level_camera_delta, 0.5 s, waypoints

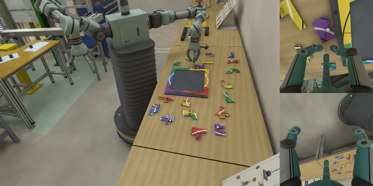R -375 497 962, 0 100 0, 94 0 35, 142, tips 0 -82 147, 71 41 147, -71 41 147. L 336 701 1309, 0 100 0, -8 0 -100, 23, tips 0 20 146, 17 -10 146, -17 -10 146. Base. Camera 1578, -7 60 80, 99 11 0

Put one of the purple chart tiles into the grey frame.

R500500500 L534498472499490501499t500501500i500500500m500500500 B500500500
